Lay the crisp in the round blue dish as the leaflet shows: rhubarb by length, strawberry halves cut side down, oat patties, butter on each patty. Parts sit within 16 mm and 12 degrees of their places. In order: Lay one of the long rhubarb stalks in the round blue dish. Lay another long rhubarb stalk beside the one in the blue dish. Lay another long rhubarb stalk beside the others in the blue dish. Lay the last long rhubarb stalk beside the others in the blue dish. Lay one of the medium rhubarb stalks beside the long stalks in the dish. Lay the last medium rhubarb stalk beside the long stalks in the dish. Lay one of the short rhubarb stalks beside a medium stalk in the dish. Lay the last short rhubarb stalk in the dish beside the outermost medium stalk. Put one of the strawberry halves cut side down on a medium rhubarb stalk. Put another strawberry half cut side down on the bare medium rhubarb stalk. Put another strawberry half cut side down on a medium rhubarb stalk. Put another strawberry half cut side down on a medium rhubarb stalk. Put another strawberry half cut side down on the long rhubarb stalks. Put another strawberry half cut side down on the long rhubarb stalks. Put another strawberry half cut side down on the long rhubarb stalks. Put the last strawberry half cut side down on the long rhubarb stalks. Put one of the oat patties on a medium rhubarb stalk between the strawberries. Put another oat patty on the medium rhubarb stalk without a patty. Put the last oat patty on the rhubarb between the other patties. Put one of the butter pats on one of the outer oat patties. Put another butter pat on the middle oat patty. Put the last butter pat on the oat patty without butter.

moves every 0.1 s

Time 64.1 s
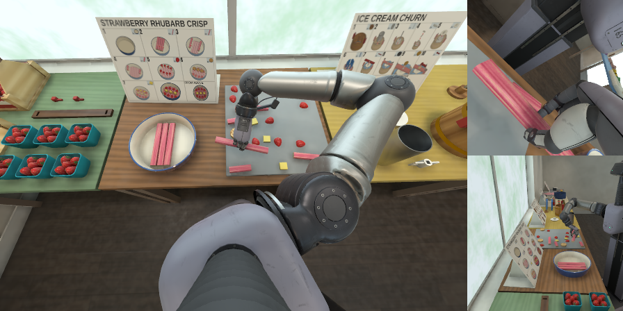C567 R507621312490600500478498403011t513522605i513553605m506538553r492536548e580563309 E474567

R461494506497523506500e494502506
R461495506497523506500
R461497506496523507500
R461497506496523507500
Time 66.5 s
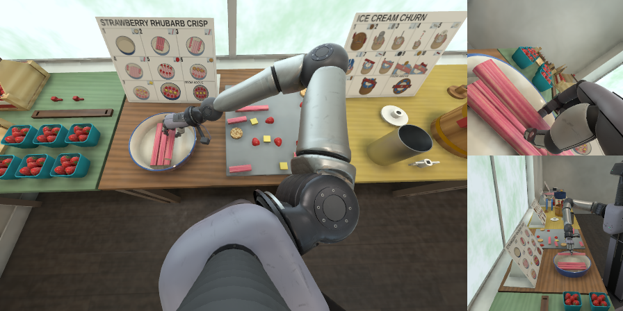C567 R444623323457590499410457497011t513522605i513553605m506538553r492536548e548558324 E474567

hold
hold
R499499498
hold
hold
R499500498
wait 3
R500509499500499501500
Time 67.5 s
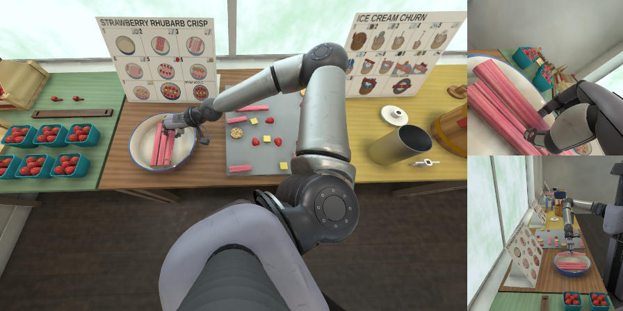C567 R444623323457590499410457497011t513522605i513553605m506538553r492536548e548557324 E474567

R501519500
R501529500500499502500
R500532500
R499529499
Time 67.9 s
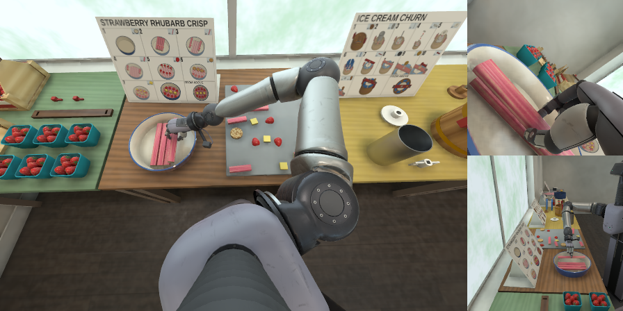C567 R444630323455590498411455496011t513522605i513553605m506538553r492536548e549567325 E474567

R499522499
R499515499
R499509500
hold
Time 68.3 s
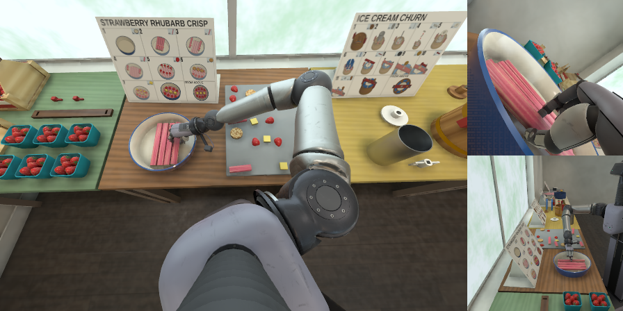C567 R444637323455589499411455496011t513522605i513553605m506538553r492536548e549573324 E474567

R499501499
R499500499
hold
hold
R499499499t500506499i501494499
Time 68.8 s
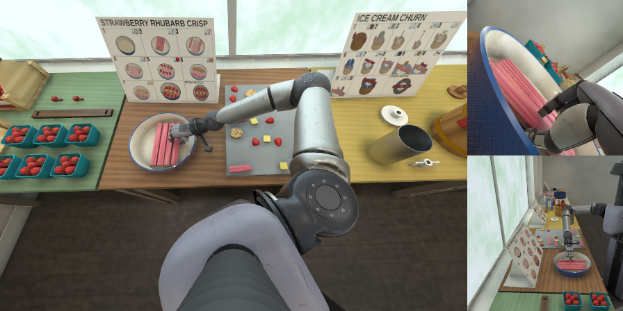C567 R444637323455589499411455496011t513522605i513553605m506538553r492536548e549574324 E474567

R499497499t500499500i500499500
R499494499t500498500i500501500
R500490499t500497500i500502500
R500484499t500497500i500504500
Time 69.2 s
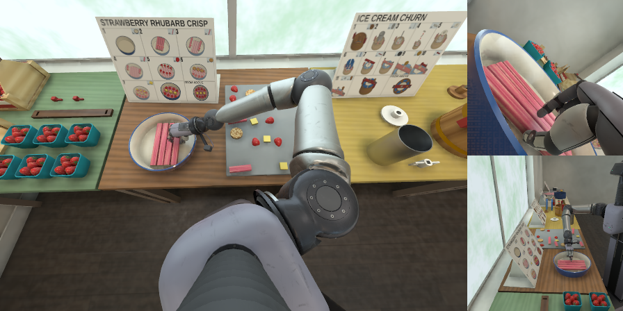C567 R444635323455589498411455496015t513519605i513555606m506538553r492536548e549572324 E474567

R500479500t500497500i500507500m500500502r500499502
R501474507498505498500t500499500m500500505r500499504
R504472517496510496500r500498505
R509476529493515494500m499500505r500499505
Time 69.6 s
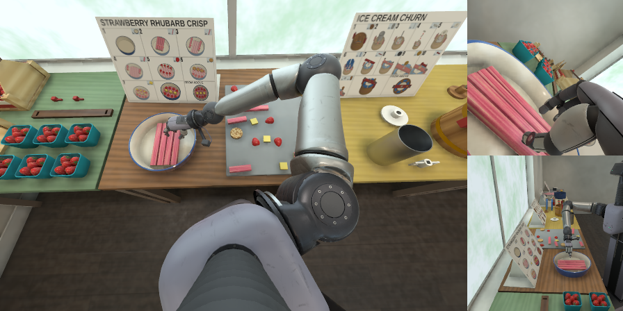C567 R444627326457590499410457503020t513517605i513561606m506538557r492534552e549563325 E474567

R514481540492519493500m499499504
R518488546492521493500m500499504r500500502
R521492548492521493500m500500502
R523496547492521493500m500500502r500500501
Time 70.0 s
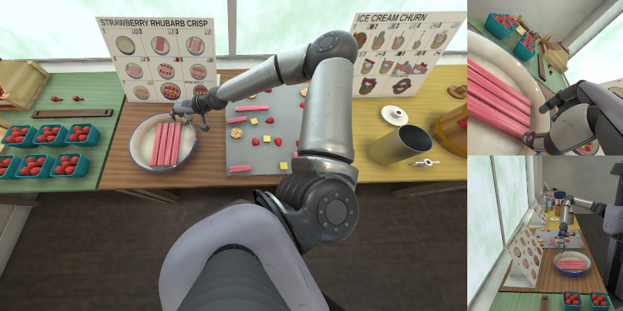C567 R451624341464593499410465527019t513517605i513562606m505537562r492534555e548551323 E474567

R526497546493522493500m500500501
R530498544493522493500
R533498542494522492500
R537498539494522492500
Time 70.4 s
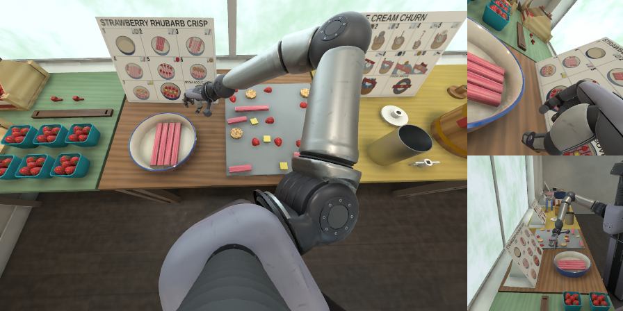C567 R461624355471596499418476551019t513517605i513562606m505536562r492534555e547543321 E474567

R539498535495522492500
R543499530495523493500
R546499526496523493500
R549499521496523493500
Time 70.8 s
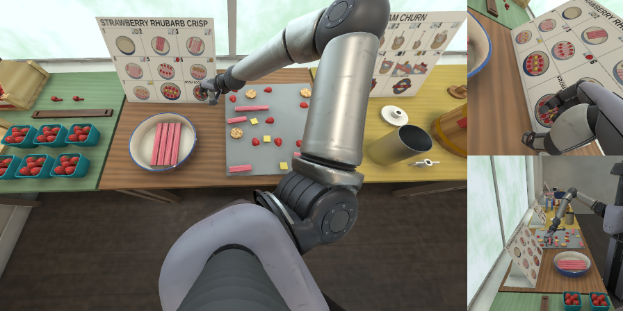C567 R475623365478598499432485572019t513517605i513562606m505536562r492534555e545535317 E474567

R550499517496523492500
R551500511496523492500
R552500507497523492500
R553501502498522492500
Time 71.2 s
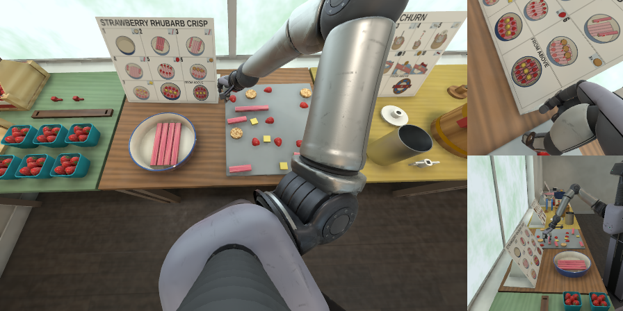C567 R492624369486599500452493587019t513517605i513562606m505536562r492534555e542527313 E474567

R554502499498522493500
R553504496498523493500
R552506493498523493500
R548509490499522493500
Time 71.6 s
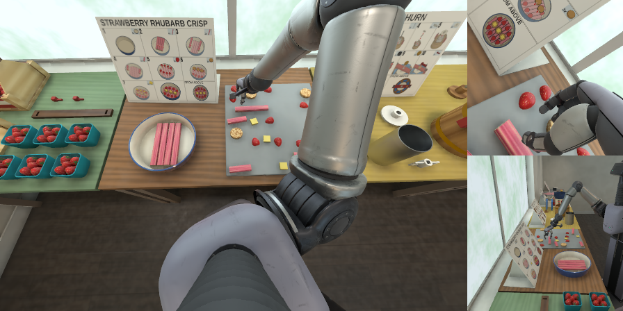C567 R510626368493600500475498597019t513517605i513562606m505536562r492534555e538521308 E474567

R543511489500520493500
R532512491500516494500
R521512494500511495500
R511508496500506497500
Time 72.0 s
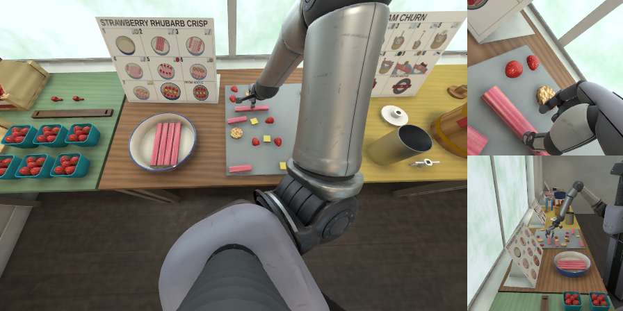C567 R520629366499600500491499600019t513517605i513562606m505536562r492534555e532520308 E474567

R504504498
hold
hold
hold
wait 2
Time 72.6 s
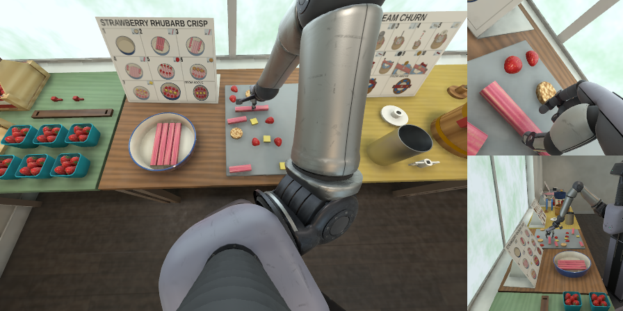C567 R521630365500600500493500600019t513517605i513562606m505536562r492534555e531521308 E474567

R499508500500501500500t500496500i500504500
R499515500
R499519500
R499517500
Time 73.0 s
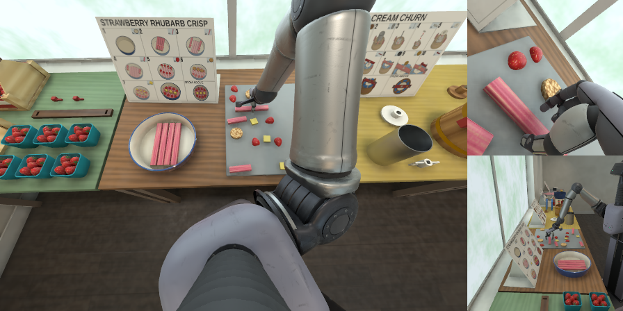C567 R521635366500600500494500600024t513514605i513565606m505537562r492534555e530524310 E474567

hold
hold
R499501499
hold
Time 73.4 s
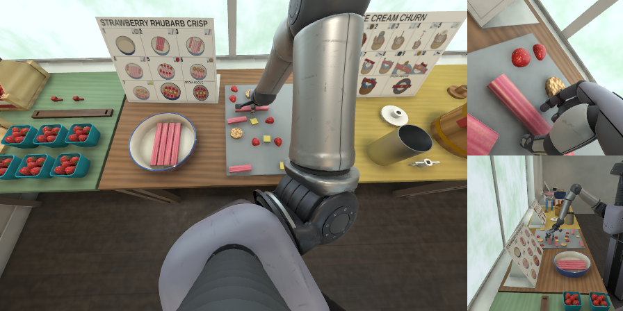C567 R521637366500600500494500600025t513514605i513566606m505537562r492534555e530526312 E474567

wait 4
R500499500
hold
hold
hold
Rt500506500i500495500
Ri500494500
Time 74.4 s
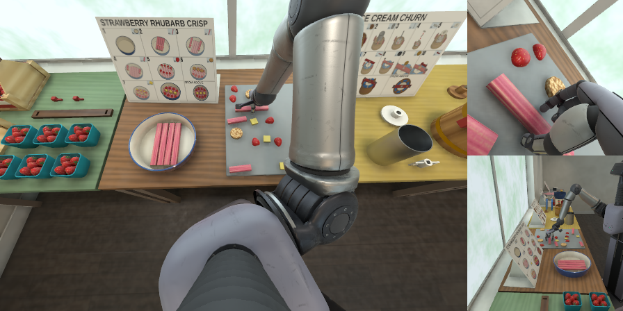C567 R521637366500600500494500600021t513516605i513563606m505537562r492534555e530526312 E474567

Rt500506500i500493500
Rt500505500i500493500
Rt500505500i500493500
Rt500505500i501493500
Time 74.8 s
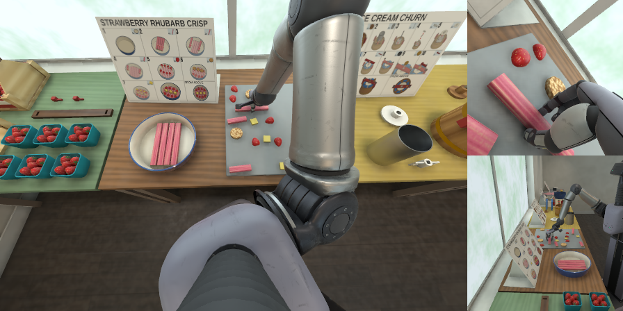C567 R521637366500600500494500600012t513522605i513556606m505537562r492534555e530526312 E474567

Rt500501499i500496499
Rt500505498i501492497m500500499r500500499
Rt500510497i501489496m500500497r500500498
Rt501513497i502489497r500500497
R500498499t501513497m500500497
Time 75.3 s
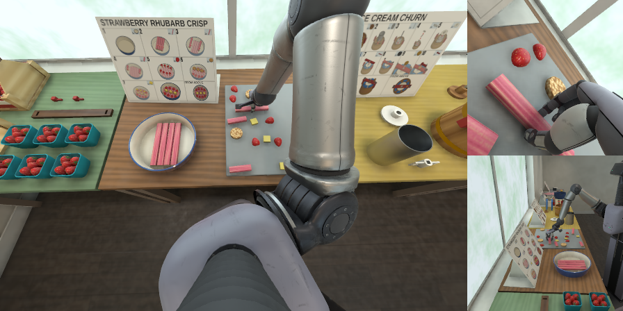C567 R521637366500600500494500600011t512521604i513553605m505537561r492534554e530526312 E474567

R500495499m500500497r500500498
R500490499r500500498
R499484499
R499479499i501488496m500500497r500500498
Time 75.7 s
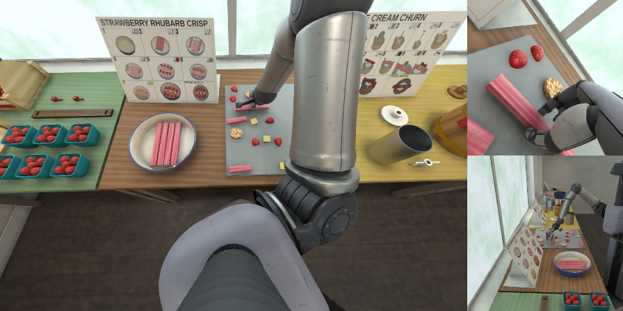C567 R521635366500600500494500600010t513523604i514554606m506537557r492534551e530524311 E474567

R496475498500494498500
R491473496499488497500r500500498
R483474493499482495500t502511497m500500498r500501498
R475476489499479494500
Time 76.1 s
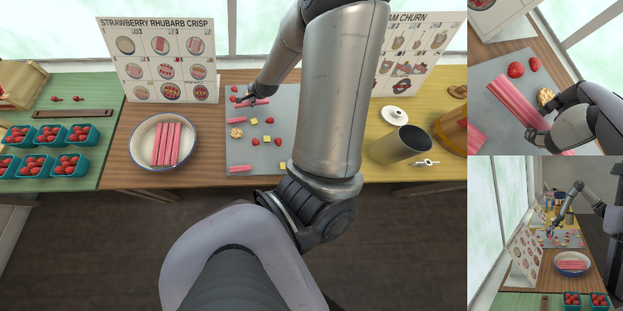C567 R519627365502600500484501599010t513522604i513553605m506537554r492534549e531518306 E474567

R469480486499477494500
R464484484499476494500
R462488484498476494500i502489497m500501499r500501499
R460491483497476494500
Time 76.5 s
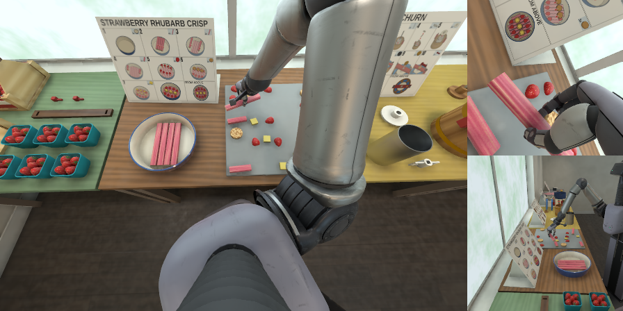C567 R509621361510600500459504591010t514522604i513553605m506537553r492535548e529515302 E474567

R458493483497476494500
R456494482497476494500
R455496481497476494500
R453497480496476494500
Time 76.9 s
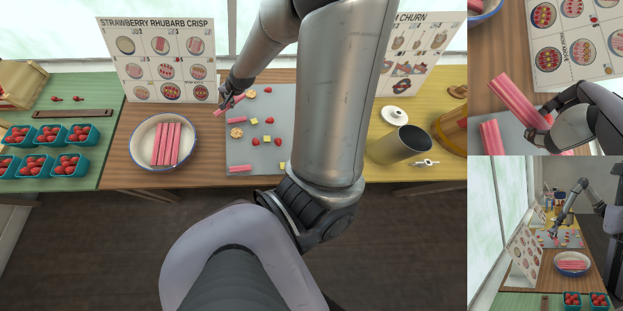C567 R495619355517599500436511576011t514522604i513554606m506538552r492536547e525514300 E474567

R452498480495477494500
R450499479495477494500
R448500478495477494500
R446500477494477494500
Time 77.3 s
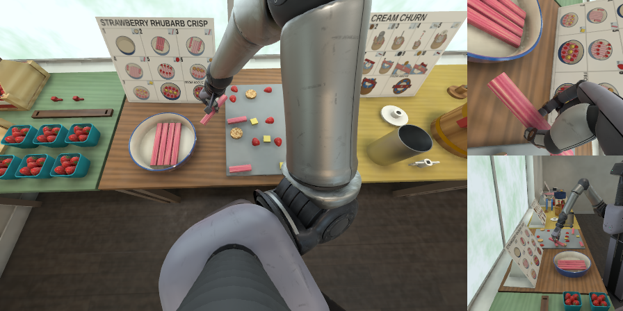C567 R479619349524597500420520556011t514522604i513554606m506538552r492536547e519515300 E474567

R443499476494477494500
R440499475493477494500
R437499473493477494500
R434500472493478494500
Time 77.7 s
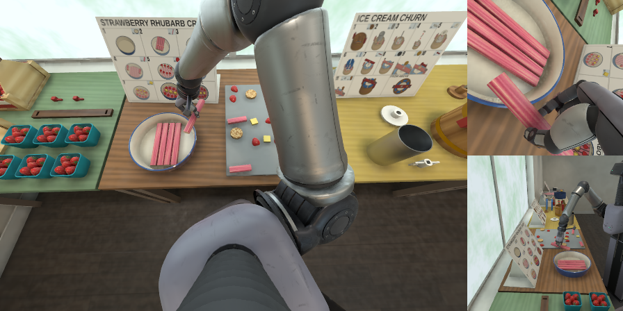C567 R460619341531595500410529532011t514522604i513554606m506538552r492536547e510520301 E474567

R433500471493480495500
R432500471494482496500
R433501471494485496500
R433502471495487497500
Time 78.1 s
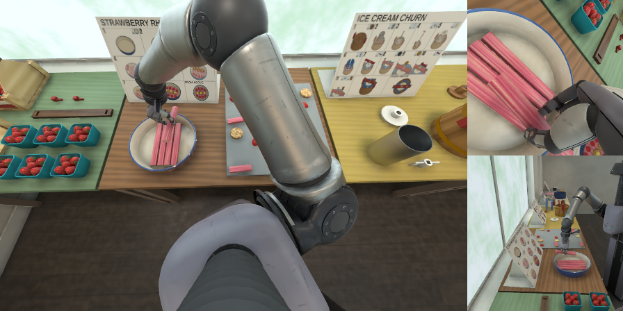C567 R439619333536593500407536510011t514522604i513554606m506538552r492536547e498528302 E474567

R436504472496489498500
R441505473497492499500e465541494
R454507479498495499500e474538496
R469508486e484531500
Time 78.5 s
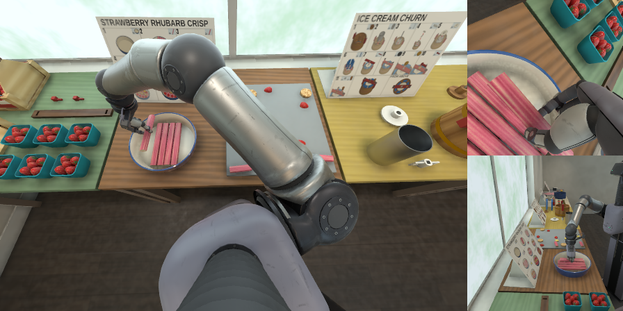C567 R420621324539592500408539499011t514522604i513554606m506538552r492536547e486541300 E474567

R483506493
hold
R497501498
hold
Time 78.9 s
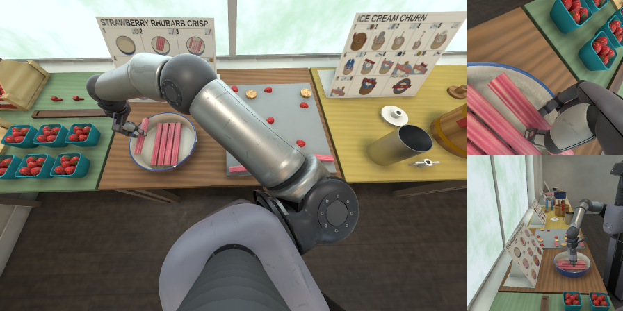C567 R415623323539592500408539498011t514522604i513554606m506538552r492536547e483546300 E474567

hold
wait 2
Rt500511497r500501500
R501499500
hold
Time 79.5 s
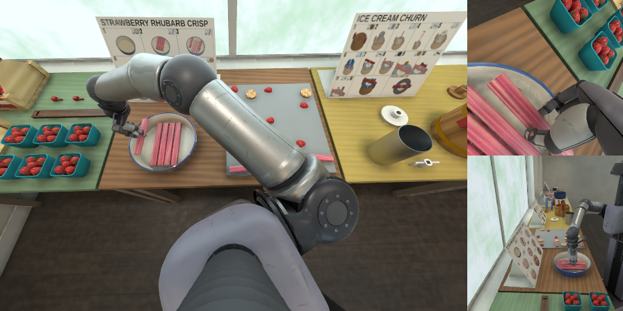C567 R415623323539592500408539498011t513523604i513554606m506538552r492536547e483546300 E474567

hold
hold
R501499499
Re505504508
Re509509514
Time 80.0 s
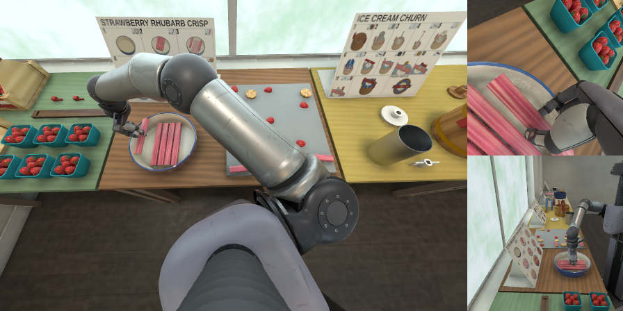C567 R415623323539592501408539498011t513523604i513554606m506538552r492537547e484546300 E474567

Re512514519
Re512517519
Re512520519
Re511522517
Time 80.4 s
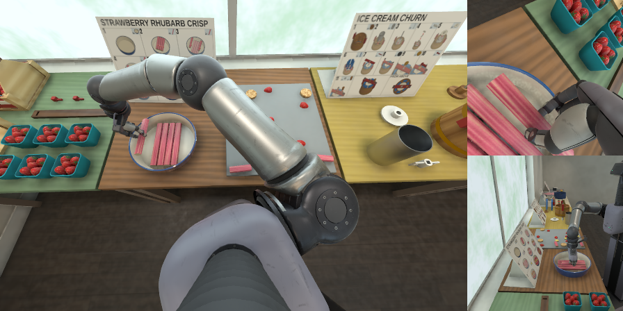C567 R415623322539592500408539498011t513523604i513554606m506538552r492537547e488551306 E474567

Re511525516
Re509528514
R500499500e507528511
Re508531509
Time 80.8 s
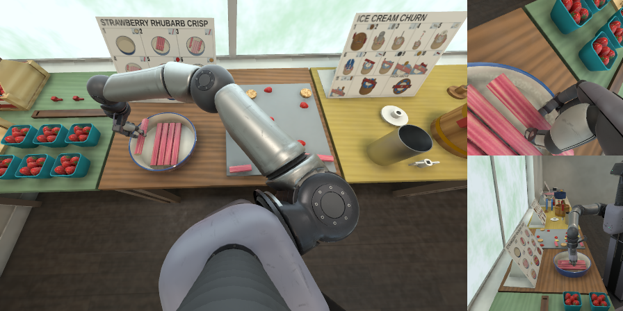C567 R415623322539592500408539498011t513523604i513554606m506538552r492537547e491560311 E474567

Re505532507
R500499500500500500500
hold
hold
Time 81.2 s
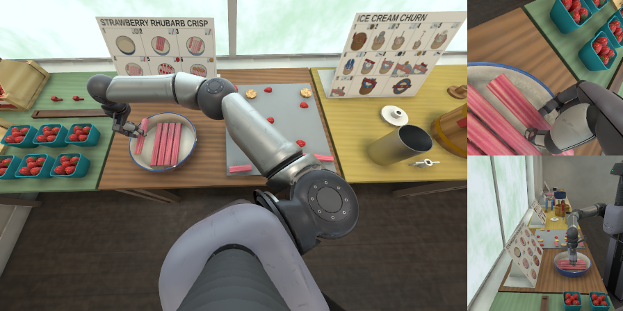C567 R415623323539592500408539498011t513523604i513554606m506538552r492537547e492568312 E474567

hold
hold
R500510498
R500521498501499501500e501514500
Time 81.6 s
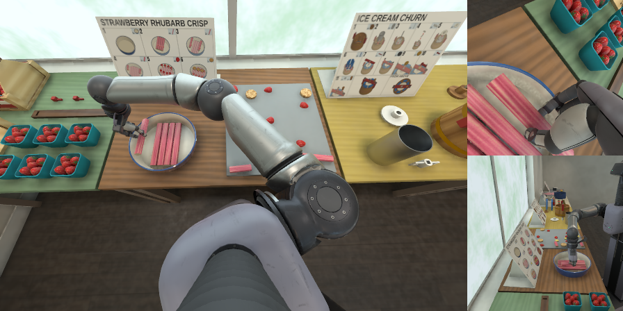C567 R415624323539592500408539498011t513523604i513554606m506538552r492537547e492568312 E474567

R501530498e502520500
R501532498e502521499
R501529499500500501500e501516499
R501522499
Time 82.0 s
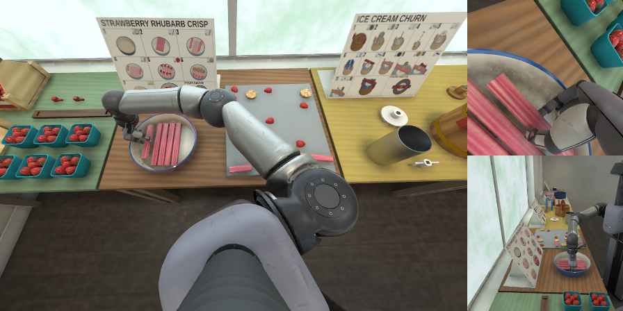C567 R415635322538592501408538498011t513523604i513554606m506538552r492537547e492575312 E474567

R501515499
R501509499
hold
hold
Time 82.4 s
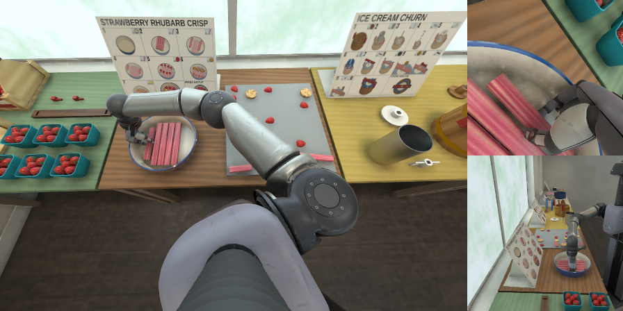C567 R416638322538593501407538498010t513523604i513554606m506538552r492537547e493576312 E474567

hold
R501499500t501508498i501491497
R501497500t500503499i500497499
R501494500t500499500i500501500
R500490499t500498500i500502500
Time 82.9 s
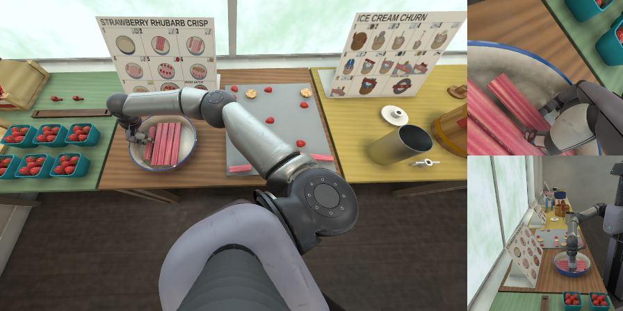C567 R416637322538593501408538498013t513521604i513556606m506538552r492537547e493576312 E474567

R500484499t500497500i500503500
R502478498t500496500i500504500
R513473498i500505500m500499504r500498504
R528471497500499500500t500499500m500500505r500498505e532486521
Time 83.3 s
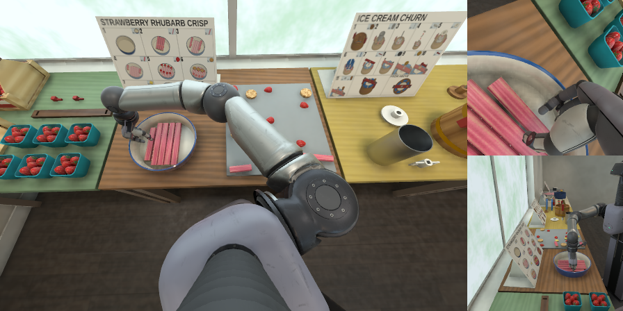C567 R418630322538593501407538498018t513518604i513560606m506537555r492535549e495572314 E474567

R545475495499498500500m500500505r500498506
R558481494498496501500m500500505r500499504
R566488493497495501500m500500504r500500503
R570492492497493501500m500499504r500500502e570495521
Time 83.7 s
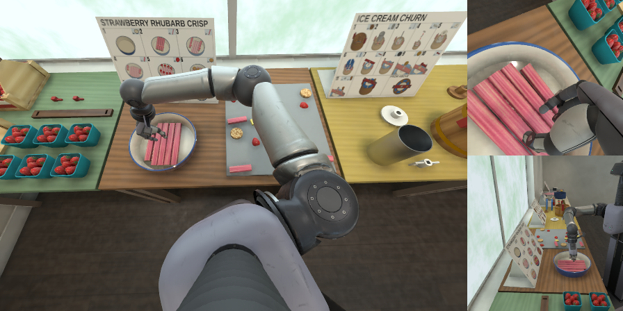C567 R436624321536593501407536493019t513518604i513562606m506537561r492534554e512568323 E474567

R571495492496492501500e571499515
R572497492496491501500e571502508
R572499492495490501500e571503502
R571499492495489501500e570504496
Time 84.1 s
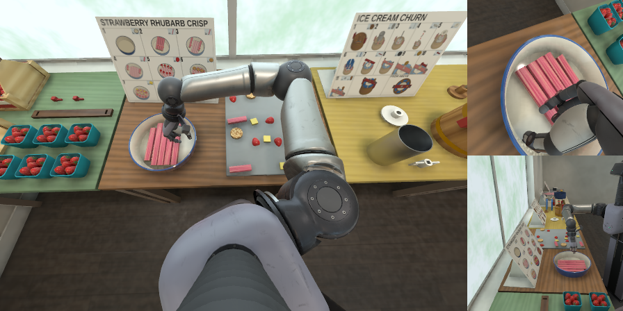C567 R459623318534594501408534482018t513518604i513562606m506536562r492534555e535568326 E474567

R571500492495488501500
R570500492494487501500
R571500492494486501500
R570500492494485501500
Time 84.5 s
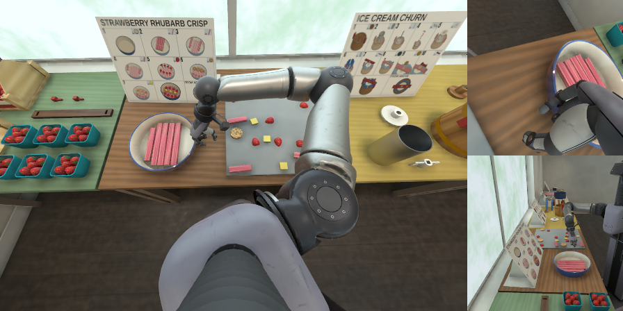C567 R482624316533595501411531467018t513518604i513562606m506536562r492534555e558569322 E474567

R570499492494483502500e563503468
R570500492494483502500e558504464
R571500492493482502500
R571500492493481502500
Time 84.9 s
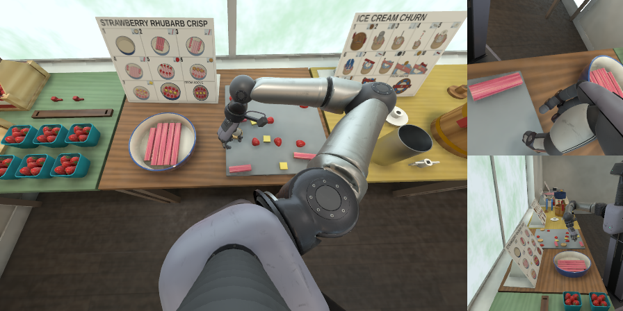C567 R504624314530595501418526449018t513518604i513562606m506536562r492534555e578569311 E474567

R571500492493480502500
R570499493493479503500
R570499493493478503500
R570499493493478503500
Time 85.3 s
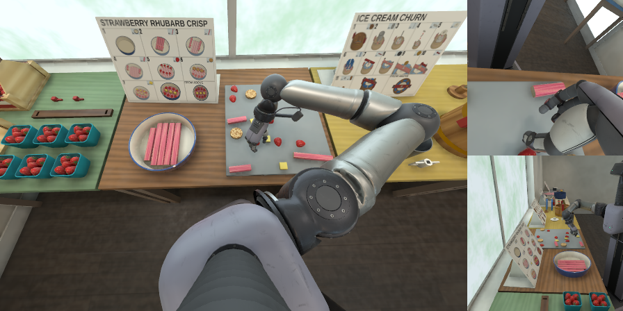C567 R527623312526597500432519430018t513518604i513562606m506536562r492534555e592569296 E474567

R570500493493477503500
R569500493493477503500
R568501493493476503500
R566502494493476503500e514496466
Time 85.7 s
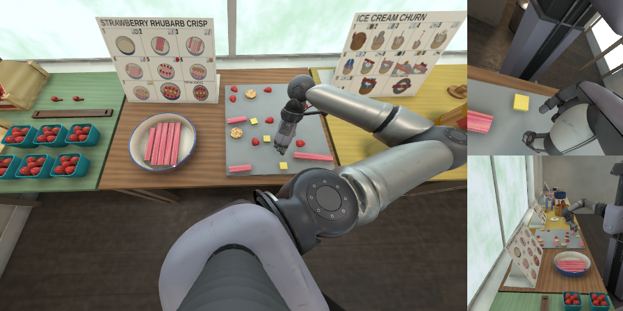C567 R549624309522597500451511413018t513518604i513562606m506536562r492534555e599569282 E474567

R564504494493476503500e511495470
R562506494493476503500e507495473
R558510494494477503500e506495477
R551513495495479503500
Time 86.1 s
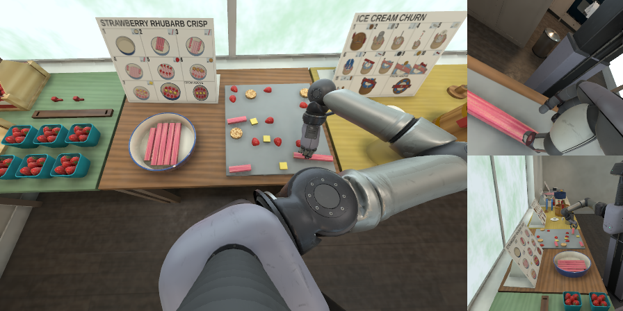C567 R569626307518598499475503403018t513518604i513562606m506536562r492534555e602567272 E474567

R538514496496483502500
R524514498497488501500
R512510499498493500500
hold
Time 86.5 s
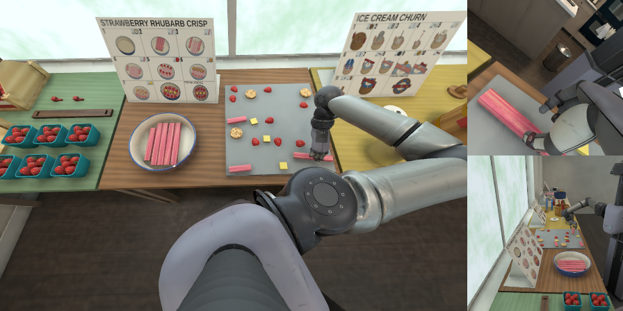C567 R577630306517599498488500401018t513518604i513562606m506536562r492534555e602566270 E474567

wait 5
R498500500
hold
hold
R498499500
